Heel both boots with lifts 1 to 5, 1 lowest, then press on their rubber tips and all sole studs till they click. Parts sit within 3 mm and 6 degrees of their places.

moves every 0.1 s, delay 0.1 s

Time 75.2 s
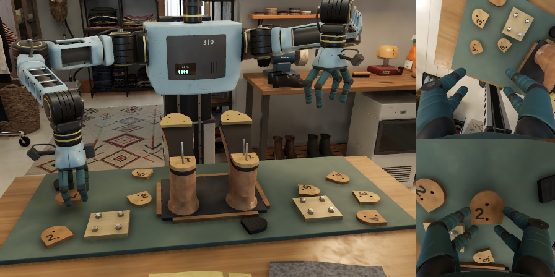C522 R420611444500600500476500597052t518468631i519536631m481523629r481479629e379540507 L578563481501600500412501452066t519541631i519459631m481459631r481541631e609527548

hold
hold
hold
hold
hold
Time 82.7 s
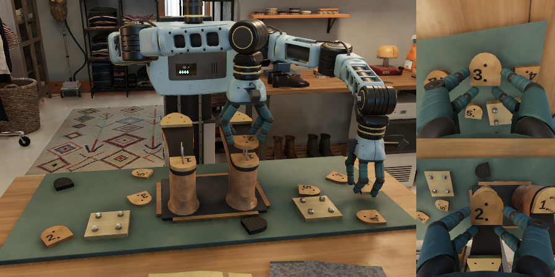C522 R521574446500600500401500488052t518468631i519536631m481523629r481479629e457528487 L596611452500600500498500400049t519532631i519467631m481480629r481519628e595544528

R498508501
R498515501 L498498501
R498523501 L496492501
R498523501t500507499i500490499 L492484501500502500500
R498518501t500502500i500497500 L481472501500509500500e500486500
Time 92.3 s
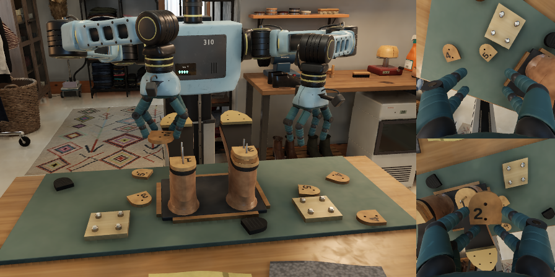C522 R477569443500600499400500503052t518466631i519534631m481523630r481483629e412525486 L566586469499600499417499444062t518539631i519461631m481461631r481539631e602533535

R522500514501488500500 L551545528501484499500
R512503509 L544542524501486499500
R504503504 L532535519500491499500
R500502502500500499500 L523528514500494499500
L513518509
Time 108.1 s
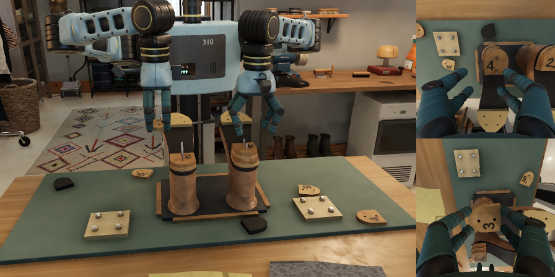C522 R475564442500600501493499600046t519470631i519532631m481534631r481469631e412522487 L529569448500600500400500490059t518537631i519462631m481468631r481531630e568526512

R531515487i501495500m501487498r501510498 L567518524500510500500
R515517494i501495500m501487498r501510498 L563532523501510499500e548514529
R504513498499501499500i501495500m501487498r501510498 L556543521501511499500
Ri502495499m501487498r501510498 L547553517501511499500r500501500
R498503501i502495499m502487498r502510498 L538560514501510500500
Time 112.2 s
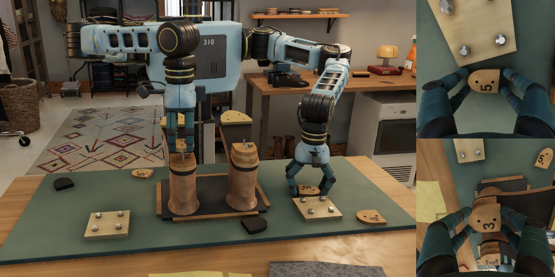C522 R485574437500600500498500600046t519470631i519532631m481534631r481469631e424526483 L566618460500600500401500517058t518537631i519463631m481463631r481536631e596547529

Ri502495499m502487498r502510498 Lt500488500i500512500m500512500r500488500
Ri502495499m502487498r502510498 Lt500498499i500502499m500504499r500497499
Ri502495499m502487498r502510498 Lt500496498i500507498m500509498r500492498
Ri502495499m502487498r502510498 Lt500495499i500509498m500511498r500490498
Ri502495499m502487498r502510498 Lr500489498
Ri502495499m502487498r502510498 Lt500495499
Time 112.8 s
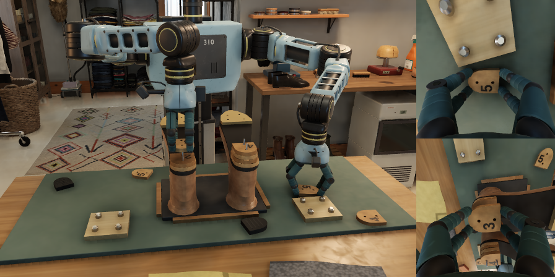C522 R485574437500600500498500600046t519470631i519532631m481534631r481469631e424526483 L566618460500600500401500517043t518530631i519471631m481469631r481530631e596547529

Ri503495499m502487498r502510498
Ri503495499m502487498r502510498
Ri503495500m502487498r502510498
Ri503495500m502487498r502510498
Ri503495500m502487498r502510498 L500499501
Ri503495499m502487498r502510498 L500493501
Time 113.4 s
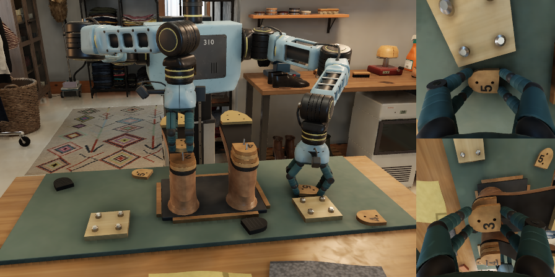C522 R485574437500600500498500600046t519470631i519532631m481534631r481469631e424526483 L566618460500600500401500517042t518529630i519471631m481469631r481530631e596547529

Ri503495499m502487498r502510498 L500485501
Ri503495499m503487498r502510498 L499477501
R499499502i503495499m503487498r502510498 L499477502
Ri503495499m503487498r502510498
Ri503495499m503487498r502510498
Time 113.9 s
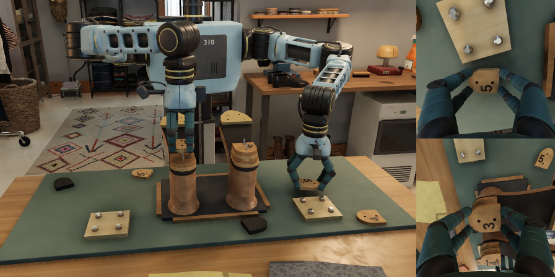C522 R485574437500600500498500600046t519470631i519532631m481534631r481469631e424526483 L566612460500600500401500517042t518529630i519471631m481469631r481529631e597545530

Ri503495499m503487498r502510498
Ri503495500m503487498r502510498 L499499500
Ri503495500m503487498r502510498
R499502502i503495500m503487498r502510498
R499508502i503495499m503487498r502510498
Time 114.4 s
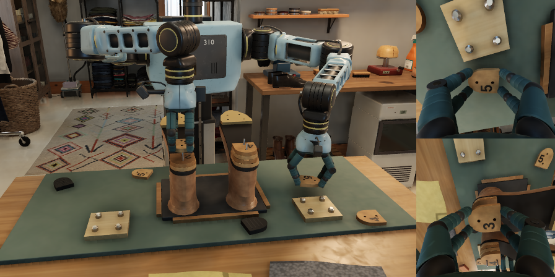C522 R485574437500600500498500600046t519470631i519532631m481534631r481469631e424526483 L566611460500600500401500517042t518529630i519471631m481469631r481529631e597544530

R499513501i503495499m503487498r502510498
R499517501i503495499m503487498r502510498
R499515501t500502500i501498500m501493499r501505499
R499511501t499500500i500500501m500500501r500501500
R499503501t500498500i500502500m500502500r500498500
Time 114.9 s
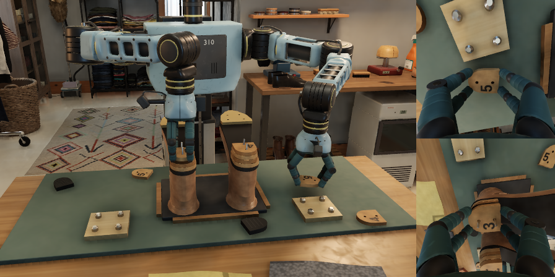C522 R485579437500600500498500600046t519469631i519532631m481535631r481469631e424528483 L566610460500600500401500517042t518529630i519471631m481469631r481529631e597544530

R499493502t500496500i500504500m500504500r500496500
R499482502t500492500i500507499m500506499r500492500
R500472501r500492500
R500468501i500504500m500501500r500495500
R500469501i500501500r500498500
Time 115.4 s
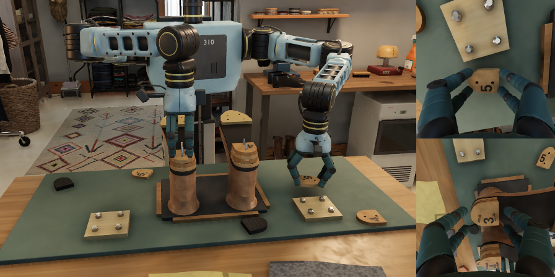C522 R485575437500600500498500600061t519461631i519539631m481541631r481462631e424527483 L566610460500600500401500517042t518529630i519471631m481469631r481529631e597544530

R499476502
R499484501m500499500
R499492501
hold
hold
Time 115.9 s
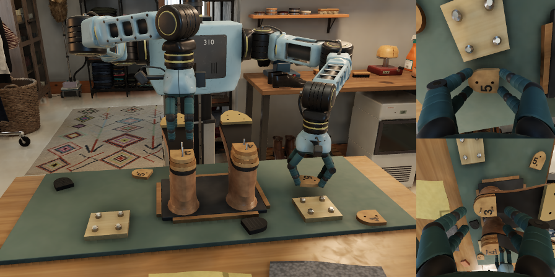C522 R485566437500600500498500600063t519461631i519539631m481540631r481461631e425523484 L566610460500600500401500517042t518529630i519471631m481469631r481529631e597544530

hold
R494495503500499500500
R487490506500498500500
R472486511500492500500
R457485516500484500500e460494509
R440487521500474500500
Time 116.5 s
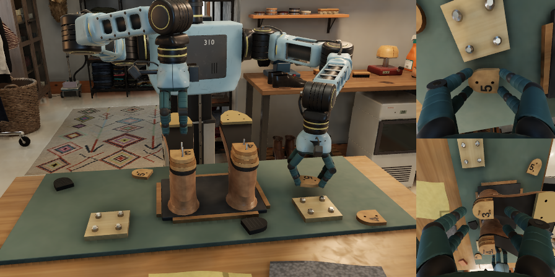C522 R480563439500600500493500600063t519461631i519539631m481540631r481461631e422522485 L566611460500600500401500517042t518529630i519471631m481469631r481529631e597544530

R430490524500468500500
R429494525501467500500
R435498523501470501500
R449502519501478501500
R463506514501486501500
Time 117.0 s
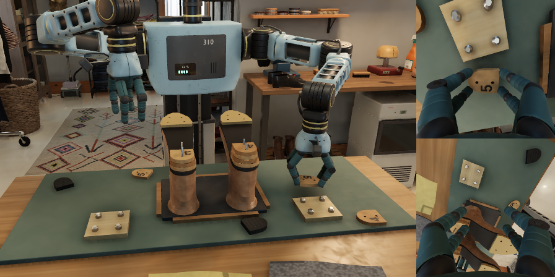C522 R453560448501600499451501587063t519461631i519539631m481540631r481461631e396523494 L565610460500600500401500517042t518529630i519471631m481469631r481529631e597544530

R478507509
R488507505
R495504503
hold
hold
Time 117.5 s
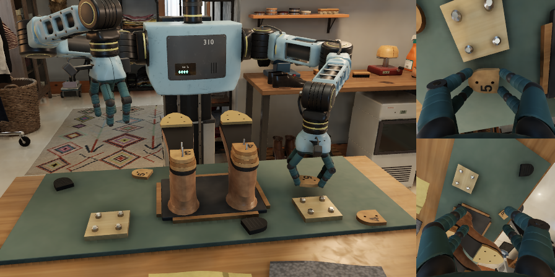C522 R445563451500600500444500583063t519461631i519539631m481540631r481461631e388526499 L565610460500600500401500517042t518529630i519471631m481469631r481529631e597544529

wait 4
R501499501
hold
hold
hold
L500492501
L499483501500502500500
L496466500500510500500
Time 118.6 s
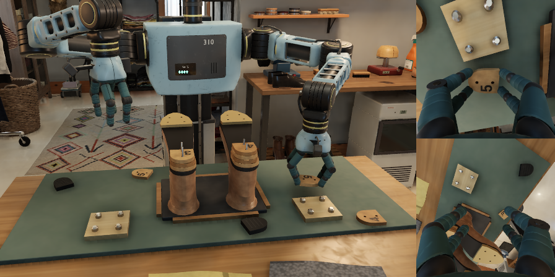C522 R445563451500600500444500583063t519461631i519539631m481540631r481461631e388526499 L565610460500600500401500517042t518529630i519471631m481469631r481529631e597544529

L492453499500519500500
L483439494500530500500
L473433490500539500500
L461434485500547500500e470471475
L451440481500551500500
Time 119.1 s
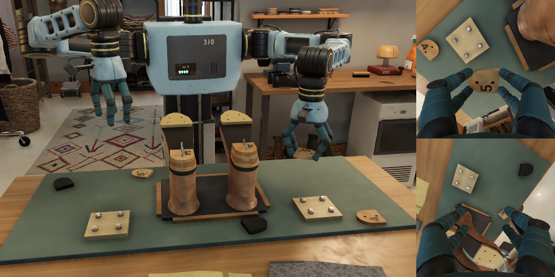C522 R445563451500600500444500583063t519461631i519539631m481540631r481461631e388526499 L561590458500600500411500546042t518529630i519471631m481469631r481529631e595536527

L441451477500551500500
L435460475500549500500
L435473475500543500500
L440484477500536500500
L451494482499525500500
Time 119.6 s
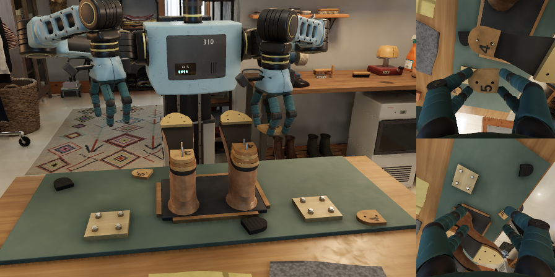C522 R444563451500600500444500583063t519461631i519539631m481540631r481461631e388526499 L534568447500600501470499595042t518529630i519471631m481469631r481529631e573527514

L464501487499516500500
L479505493
L490506496499503501500
L497504499
hold
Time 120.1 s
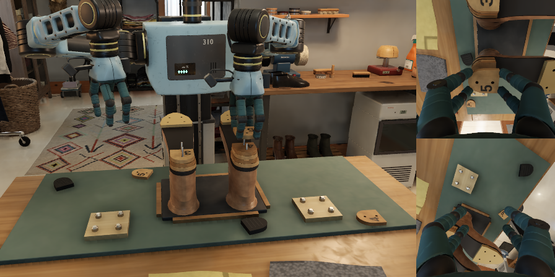C522 R444563451500600500444500583063t519461631i519539631m481540631r481461631e388526499 L521569442500600501489499599042t518529630i519471631m481469631r481529631e555526509

L500500502499500500500
hold
hold
L502505502
L502510502
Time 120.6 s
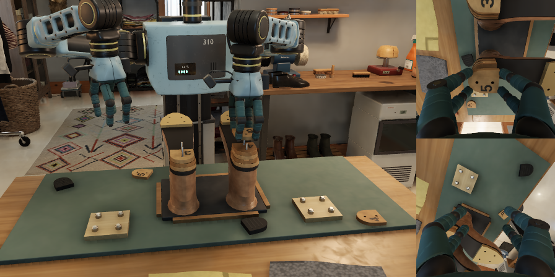C522 R444563451500600500444500583063t519461631i519539631m481540631r481461631e388526499 L520569442500600500489500599042t518529630i519471631m481469631r481529631e555527509

L502513502
L502512502
L501508502
hold
hold
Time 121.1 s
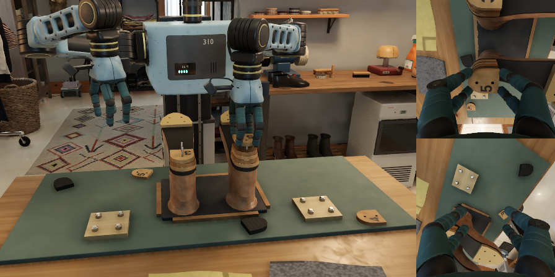C522 R444563451500600500444500583063t519461631i519539631m481540631r481461631e388526499 L521573442500600500489500599042t518529630i519471631m481469631r481529631e557528509

hold
R501500501 L502500502
L504495502
L510489503
L515484504
L518487505
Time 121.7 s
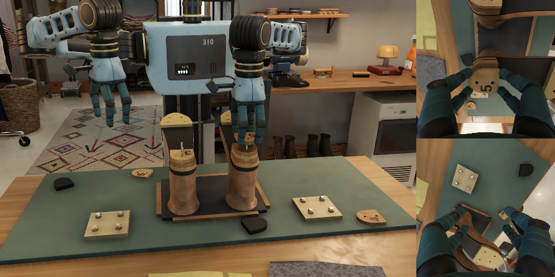C522 R444563451500600500444500583063t519461631i519539631m481540631r481461631e388526499 L522571442500600500489500599042t518529630i519471631m481469631r481529631e557528509

L516492505
L511498503
L506501502
hold
hold
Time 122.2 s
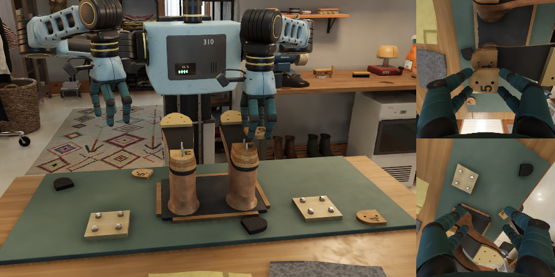C522 R445563451500600500444500583063t519461631i519539631m481540631r481461631e388526499 L527569442500600500489500599042t518529630i519471631m481469631r481529631e561527510

hold
hold
L501500502
hold
L502501502
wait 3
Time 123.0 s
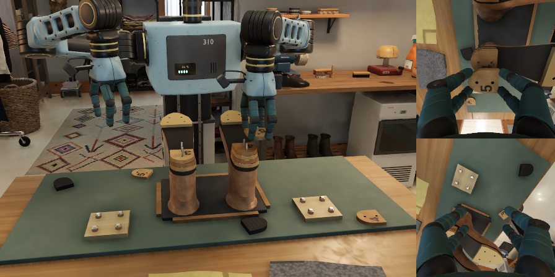C522 R444563451500600500444500583063t519461631i519539631m481540631r481461631e388526499 L527570442500600500489500599042t518529630i519471631m481469631r481529631e562527510

hold
L494500501
L488501500
L483505499
L484509499
L489511500
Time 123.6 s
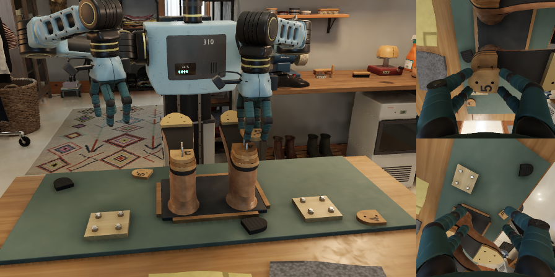C522 R445563451500600500444500583063t519461631i519539631m481540631r481461631e388526499 L524570442500600500489500599042t518529630i519471631m481469631r481529631e559527510

L495511501
L500508502
hold
L501504502
hold
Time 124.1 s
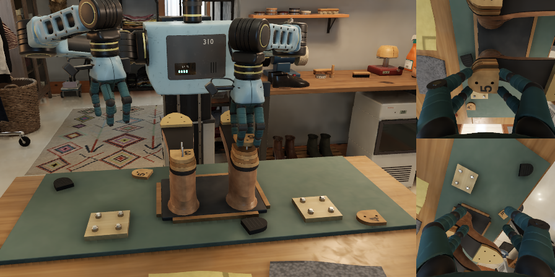C522 R445563451500600500444500583063t519461631i519539631m481540631r481461631e388526499 L521573442500600500489500599042t518529630i519471631m481469631r481529631e557528509

hold
L502500502
L504496502
L510490503
L516485505
L518486506
